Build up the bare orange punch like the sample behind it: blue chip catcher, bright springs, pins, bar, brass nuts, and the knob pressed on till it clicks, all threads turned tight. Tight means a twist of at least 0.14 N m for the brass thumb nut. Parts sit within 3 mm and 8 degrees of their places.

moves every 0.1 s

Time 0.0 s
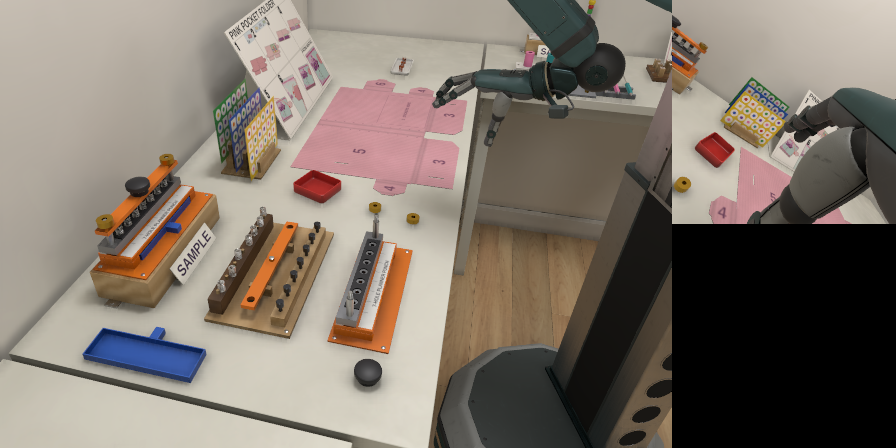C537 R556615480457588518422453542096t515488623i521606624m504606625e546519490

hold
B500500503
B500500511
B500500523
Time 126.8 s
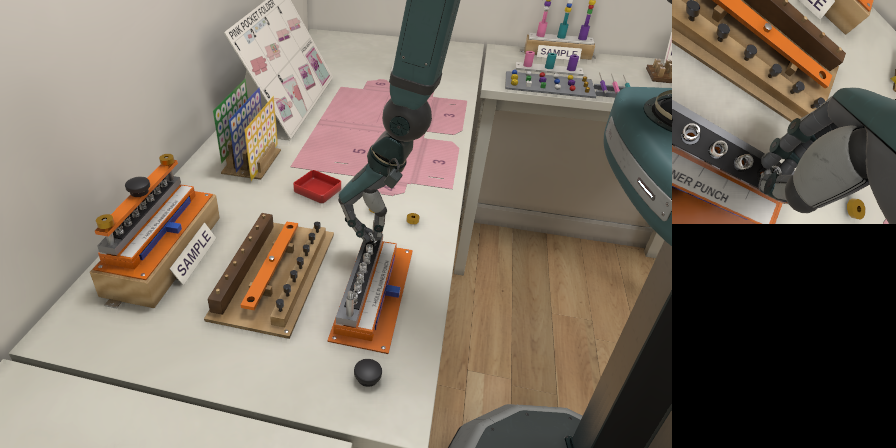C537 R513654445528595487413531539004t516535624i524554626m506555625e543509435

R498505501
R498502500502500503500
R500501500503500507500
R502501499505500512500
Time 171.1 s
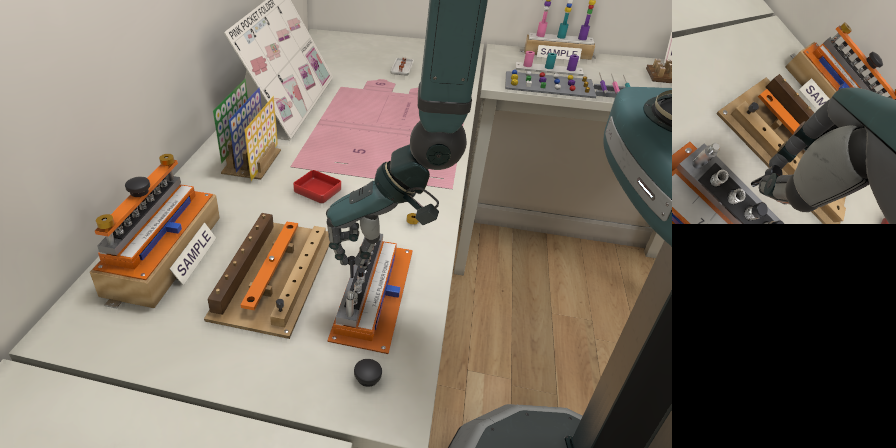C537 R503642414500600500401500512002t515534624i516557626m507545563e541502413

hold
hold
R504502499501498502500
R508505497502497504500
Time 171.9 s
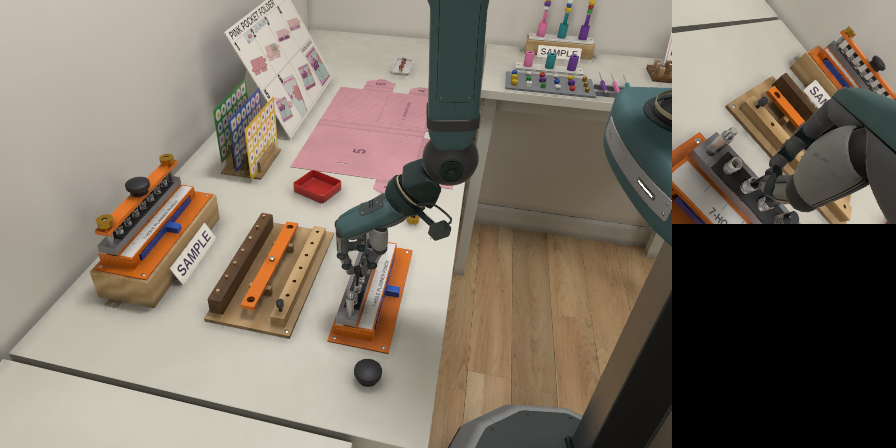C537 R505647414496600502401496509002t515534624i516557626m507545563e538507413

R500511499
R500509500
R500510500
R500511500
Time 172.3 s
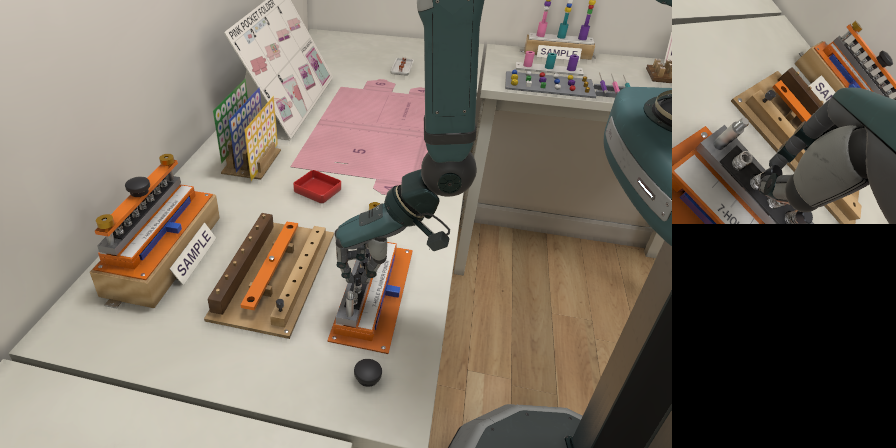C537 R505652414496600502401496509002t515534624i516557626m507545563e536512414

R500508500
hold
hold
Rt502508498i501492497
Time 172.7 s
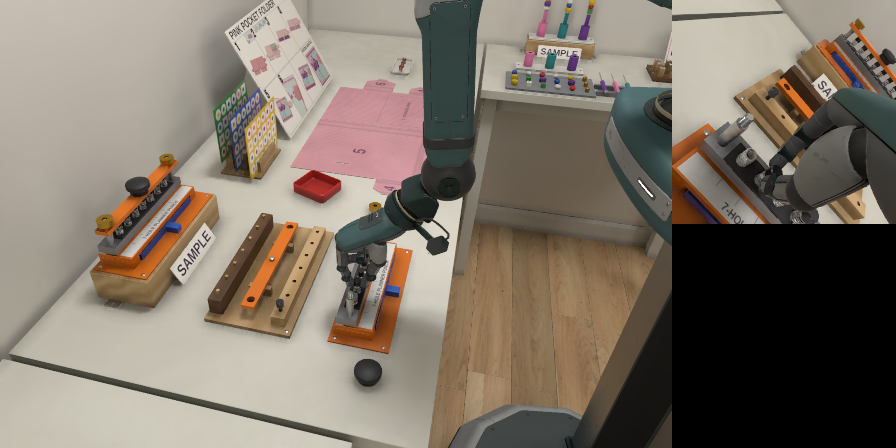C537 R505653414496600502401496509002t515534624i516557626m507545563e535513414

R500500500t501503499i500497499
Rt500499500i500501500
Rt500497500i500503500
Rt500495500i500505500
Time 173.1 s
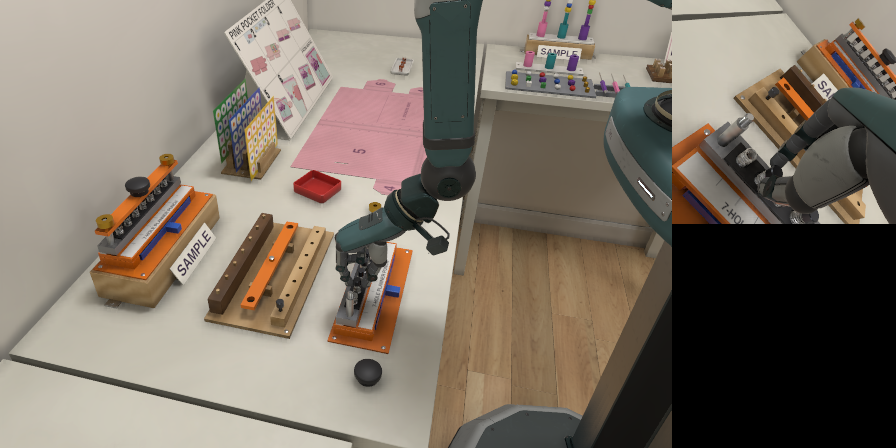C537 R505653414496600502401496509005t515532625i516559626m507545562e535513414

Rt500485500i499516499m500499505
Rt500489500i499513500m500499504
Rt500493500m499499508
Ri500502500m499499507
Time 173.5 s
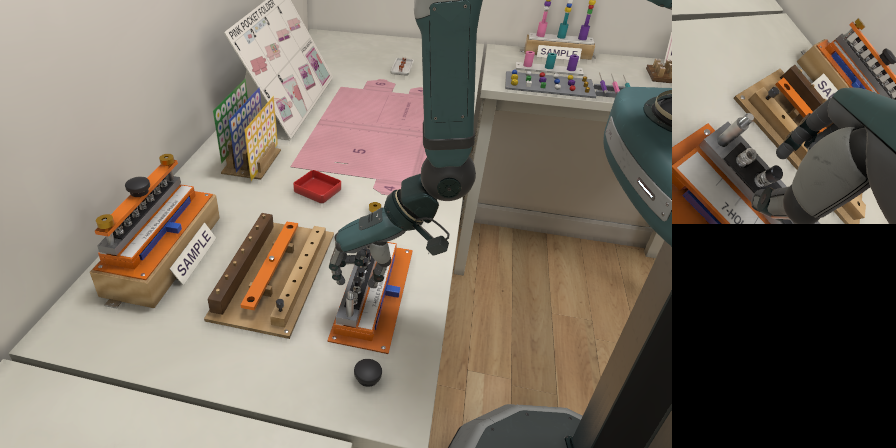C537 R505653414496600502401496509022t515521625i515573626m506543569e535513414

Rm500500506
Rm500500502
Rm500501502
R499498500
R497492501499501498500
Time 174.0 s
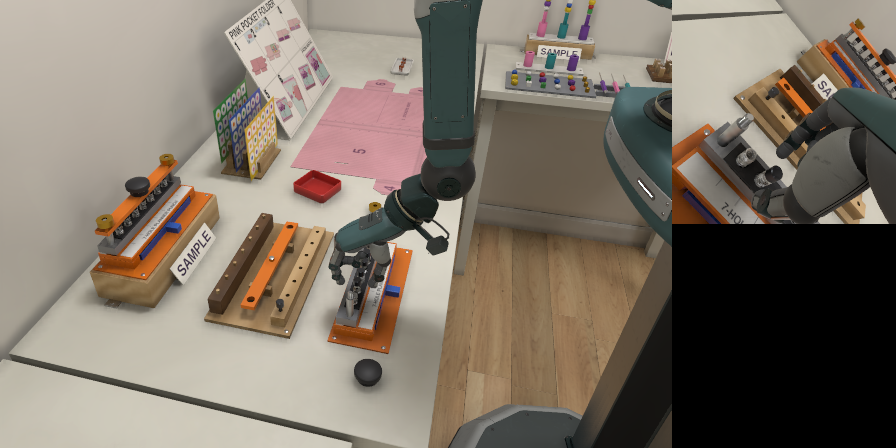C537 R505653414496600502401496509023t515521625i515573626m506544574e535513414

R492487502498502496500m500500501
R479489505498502497500
R465495507499502498500
R457501502500500499500
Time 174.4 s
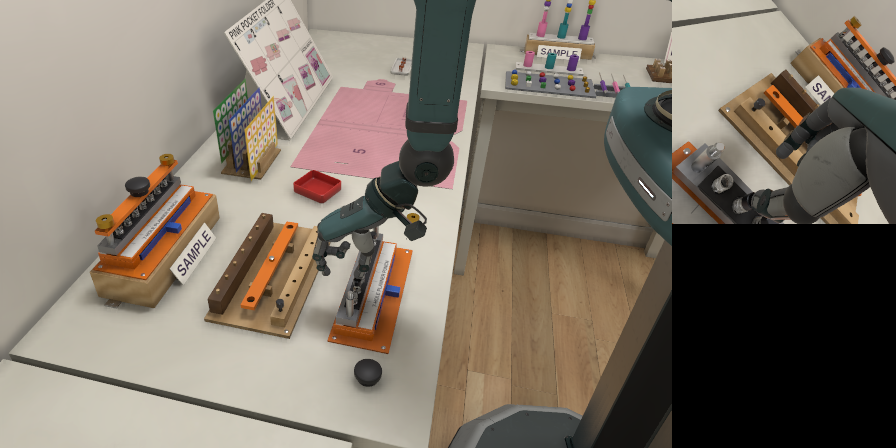C537 R497649415500600500401500512022t515521625i515573626m506544574e537509414

R457504495500498500500
R460506488500496500500
R464507484500495500500
R471507484500496501500
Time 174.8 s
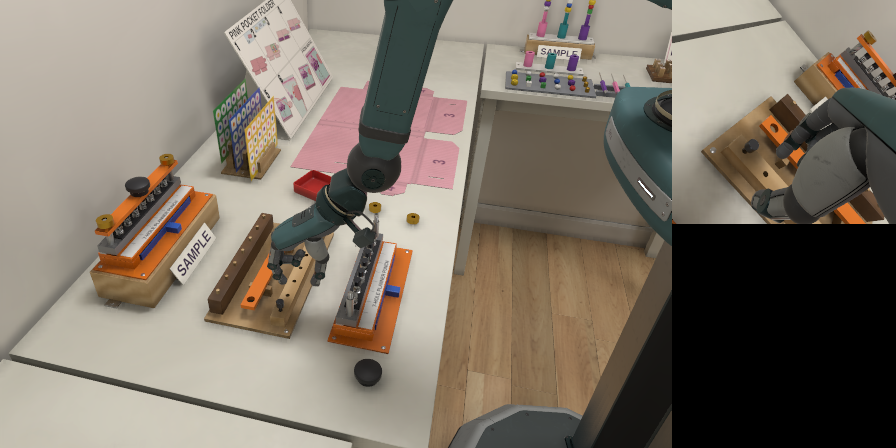C537 R480651411501600500400501507022t515521625i515573626m506544574e534514411

R479505487500497501500
R489502493
hold
hold
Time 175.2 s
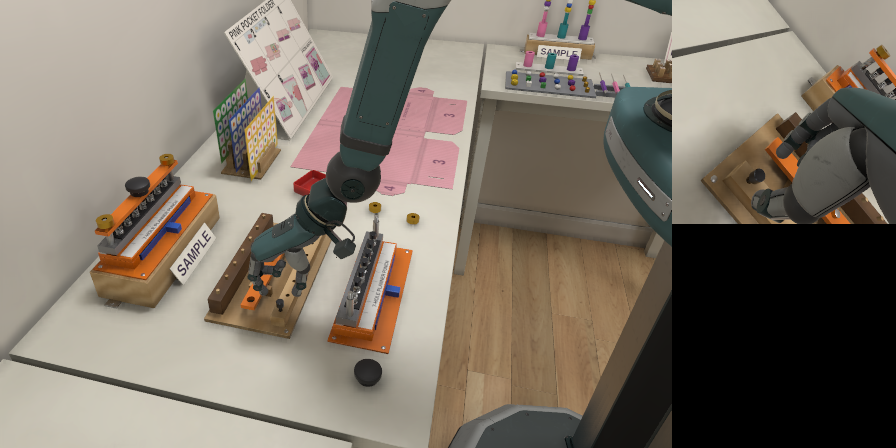C537 R474653408500600500400500505022t515521625i515573626m506544574e533517409

hold
R499505498t500506500i500495500
R499511497
R499514498i500495500
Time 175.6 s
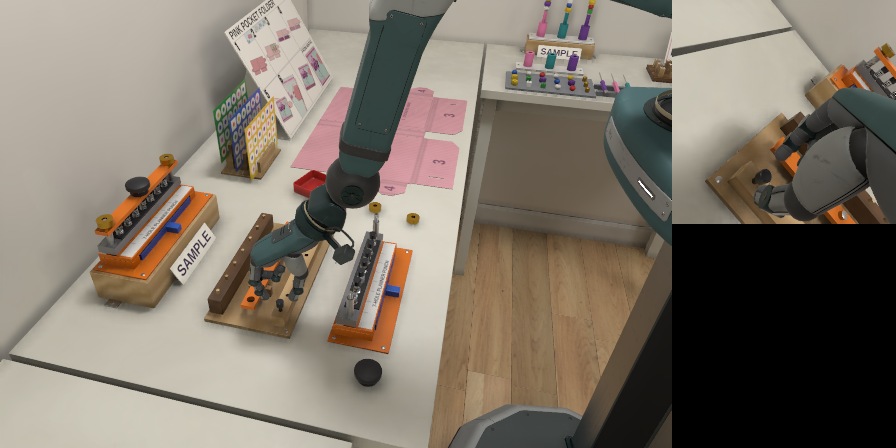C537 R474656407500600500400500505016t515526625i516569626m506544574e532519408

R500514499t500505500i500494500
R500508499t500505500i500495500
Rt500505500i500494500
R500500500t500505500i500494500
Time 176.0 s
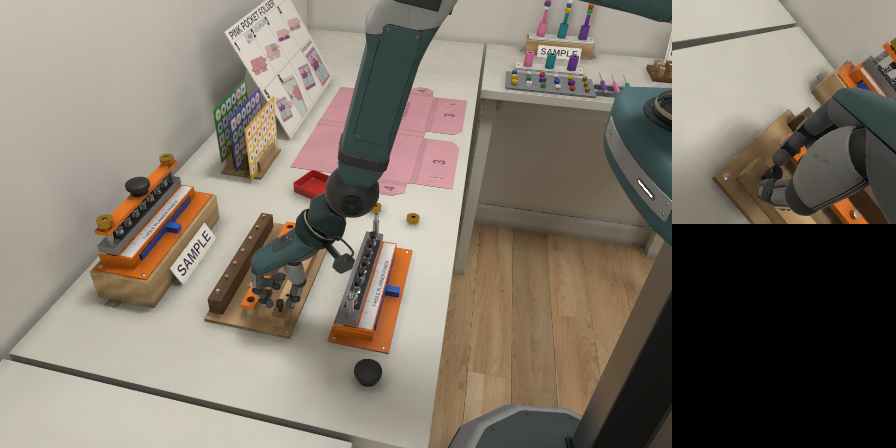C537 R474659407500600500400500504007t515531625i516563626m506544574e531522408

R501500500500500500500t500505500i500494500
Rt500505500i501494500
R500500500t500505500i501494500
Rt500504498i500495498m500500499
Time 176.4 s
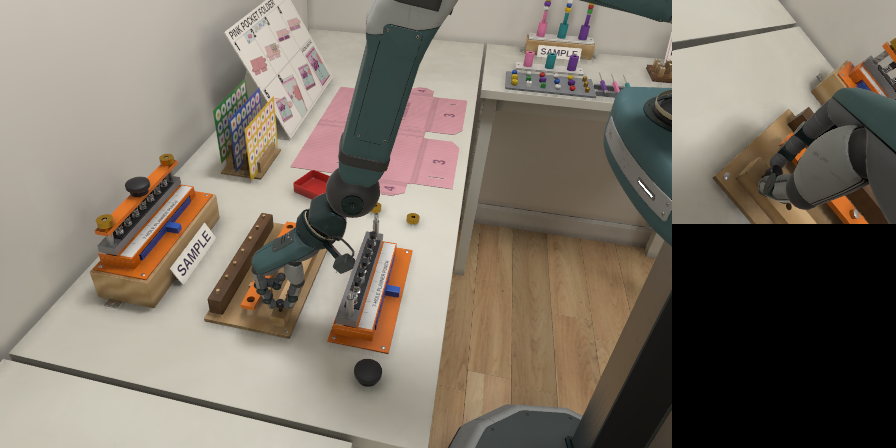C537 R474659407500600500400500504002t515534625i516559627m506544574e531522408

Rt501507497i501492497m500500497
Rt501511496i502489495
Ri502490496m500500497
Rt501511497m500500497
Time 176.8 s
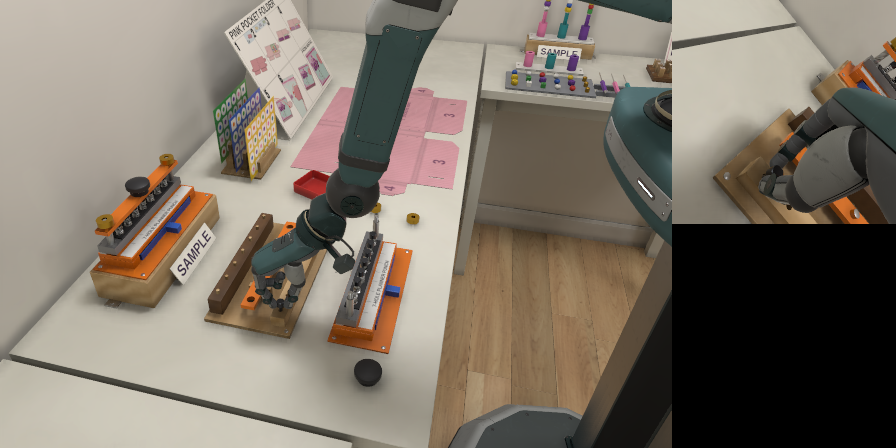C537 R474659407500600500400500504001t515534624i516557625m506544571e531522408

R500498500i501490497m500500497
R500489500m500500497
R501478500
R505466501m500500497
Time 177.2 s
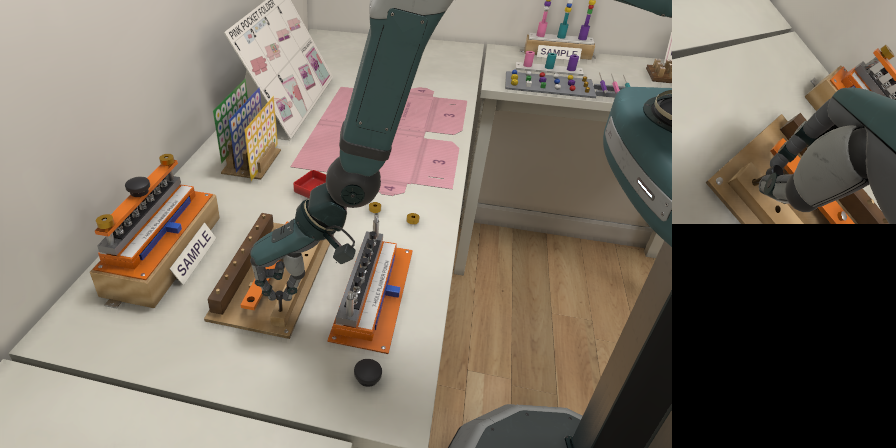C537 R475653407500600500400500504001t515535624i516558626m506544568e532518408

R513460502
R528468505500501500500
R541482507500502500500m500500497
R547494505
